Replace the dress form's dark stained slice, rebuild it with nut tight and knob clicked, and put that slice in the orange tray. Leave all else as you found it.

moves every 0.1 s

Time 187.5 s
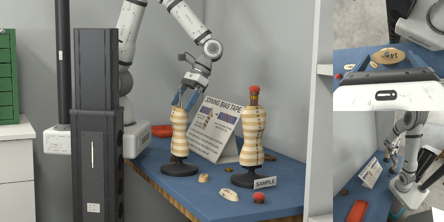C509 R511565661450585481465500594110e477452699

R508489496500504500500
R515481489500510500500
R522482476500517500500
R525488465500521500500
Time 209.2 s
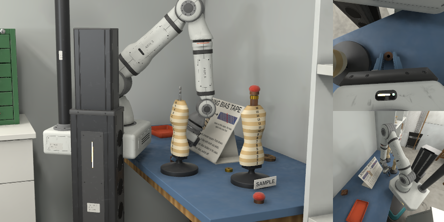C509 R506620692447585497494500600024e521478697

hold
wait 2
R502484498500499500500
R505468496500498500500
R508453495500497500500
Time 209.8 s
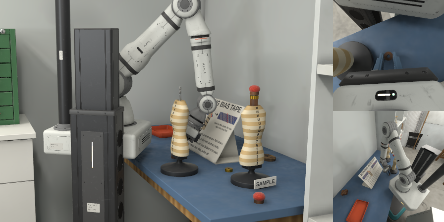C509 R507613691447585496493500600024e516473698

R509446494500495500500
R509442494500494500500
R506441495500494501500
R505441495500493501500
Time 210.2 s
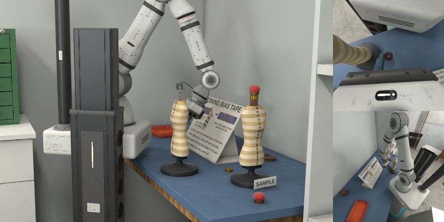C509 R510590689448585493485500599024e496459702

R504441494500493501500
R501441492499493501500
R500441490499493501500
R499442486500493501500
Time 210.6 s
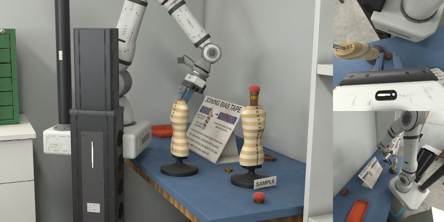C509 R511569686449585488477500597024e476451705

R499443481500493501500
R499447474500494500500
R499453467500495500500
R500466458499496501500
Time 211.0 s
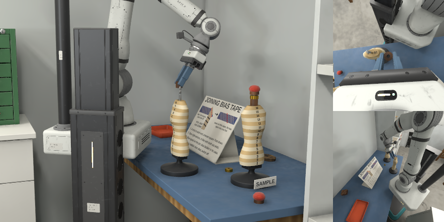C509 R510544676451585483467500595024e461448707

R503481454499496501500
R504500465
R503513480
R501514492
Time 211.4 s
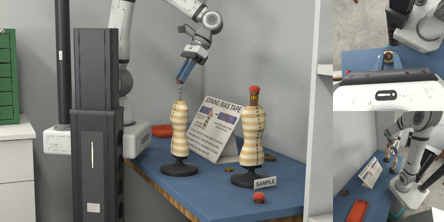C509 R511542662450585481464500593024e464448704

R501509498
R500504500
hold
hold
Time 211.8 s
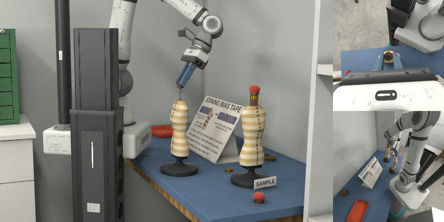C509 R511545661451585481464500593024e465449704

hold
R500505500
R500511500
R500514500
R500514500
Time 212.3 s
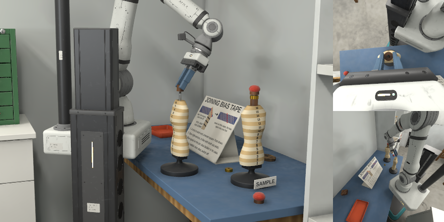C509 R511548661451585481464500593024e467449703

R500511500
R500507500
R500503500
R500501500
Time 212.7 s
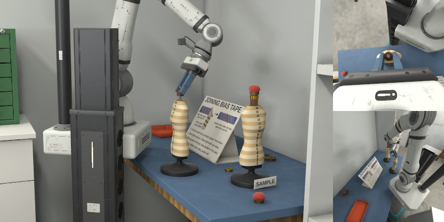C509 R511552661451585481464500593024e469449702

hold
hold
R500506500
R500511500
R500512500
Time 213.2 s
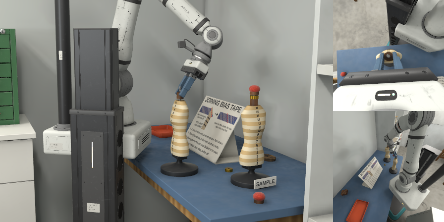C509 R511555661450585481464500593024e470450702

R500508500
hold
hold
R500501500500500500515
R500500500500500500519
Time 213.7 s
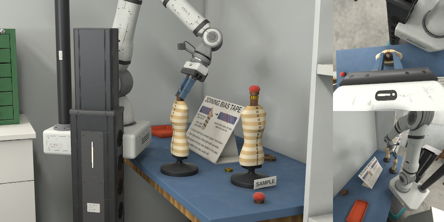C509 R511556661451585481464500593026e471450701

hold
hold
hold
R502498501
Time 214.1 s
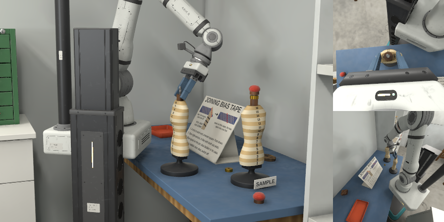C509 R511556661451585481464500593043e471450701

R508492502501497499500
R518488504502493497500
R532495507503488494500
R544509509504484491500
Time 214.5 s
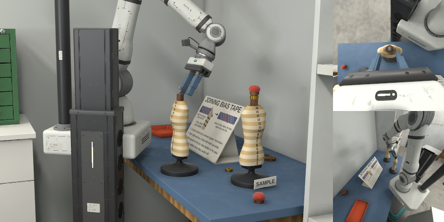C509 R516553662455587479458500591043e471450702

R545527506506480490500
R539539501508478490503
R531547497509476490500
R526550495510476490500
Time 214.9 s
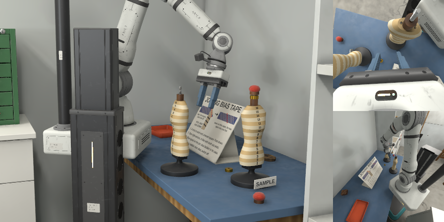C509 R535567663476594478431499572046e481453700

R523551495511476490500
R523551496512476491500
R524551497512476493500
R525550499511478494500
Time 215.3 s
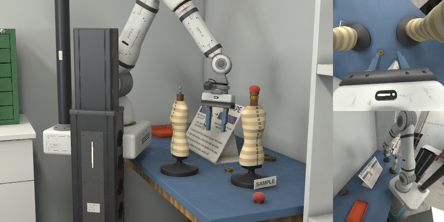C509 R544588662493599488410499544046e493459692

R526549501510481495500
R524547502509484496500
R520541502506490497500
R513531502
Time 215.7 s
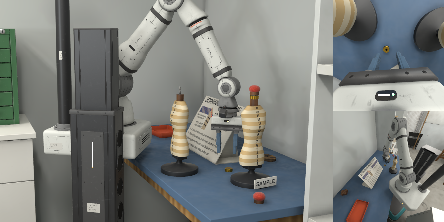C509 R553605662499600499403500524046e508470684

R506517501
R502506500500500500500
hold
hold
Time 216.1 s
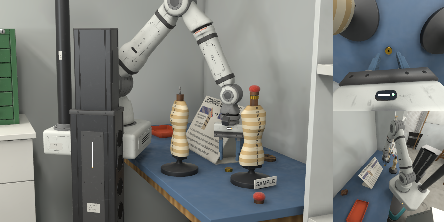C509 R556612662500600500403500523046e512473682

R500512501
R500523501
R500526500
R500519500
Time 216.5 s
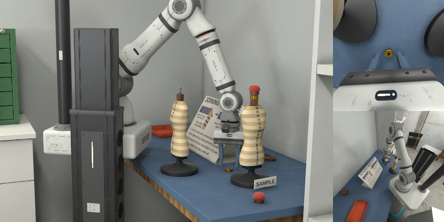C509 R556618662500600500403500523046e516478681

R499510500
hold
R500500500
R500500500500500500460
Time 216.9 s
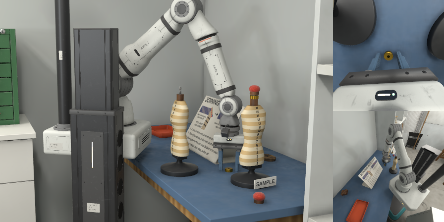C509 R556622662500600500403500523046e517479680

R500500500500500500460
R500500500500500500460
R500500500500500500465
hold
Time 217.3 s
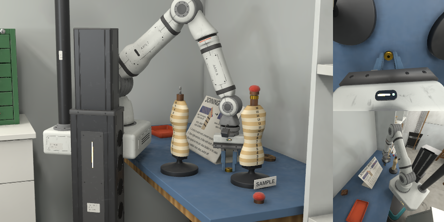C509 R556622662500600500403500523026e517480680

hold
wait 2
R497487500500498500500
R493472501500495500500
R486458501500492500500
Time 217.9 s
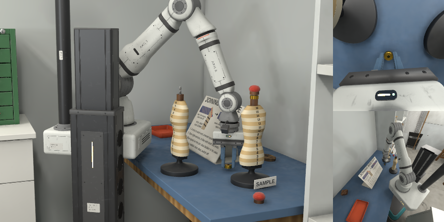C509 R555616662500600500402500519025e514476681

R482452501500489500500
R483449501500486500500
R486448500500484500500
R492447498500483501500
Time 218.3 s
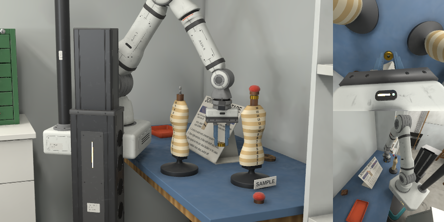C509 R548596663501600500400501501026e497462687

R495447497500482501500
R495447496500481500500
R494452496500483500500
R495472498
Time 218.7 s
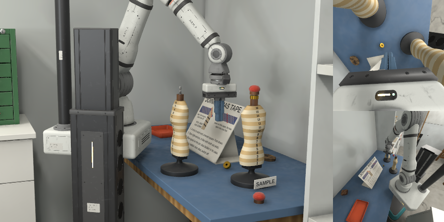C509 R546574661501600500403501475000e483454694

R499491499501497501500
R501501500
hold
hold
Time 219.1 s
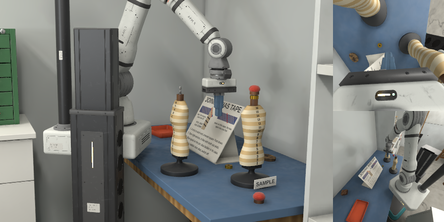C509 R545572661500600501404500472000e481454694

R504511504500501500540
R509523509500503500540
R514534513500505500540
R517540516500506500538
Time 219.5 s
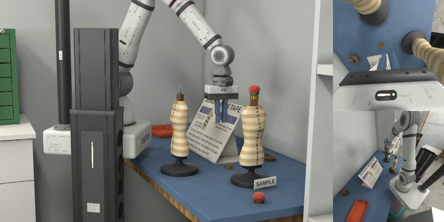C509 R549580664500600501403500476016e488456692

R517544516500507500500
R516545515500508500500
R514546513500508499500
R512545512499507499500
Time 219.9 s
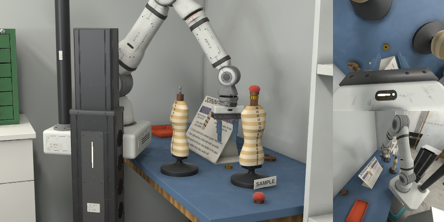C509 R555599670500600501401500487045e504465690

R508538508
R504528504500502500500
R501515501
R500506500
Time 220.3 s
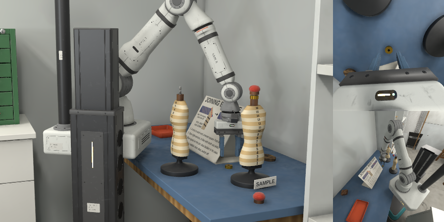C509 R557611672499600500400499491045e513472688

hold
hold
hold
hold
R500511500
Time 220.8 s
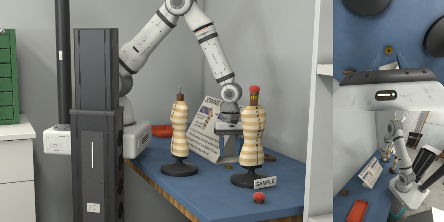C509 R557612673500600500400500491045e513472688

R499522500
R500525500
R500519499
R500511500
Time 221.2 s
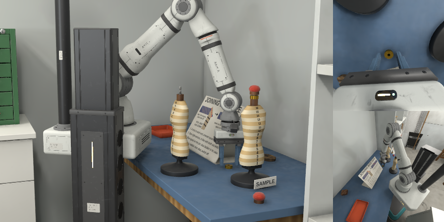C509 R557620672500600500400500491045e518478686

hold
R500500500
R500499500500500499460
R500500500500500500460
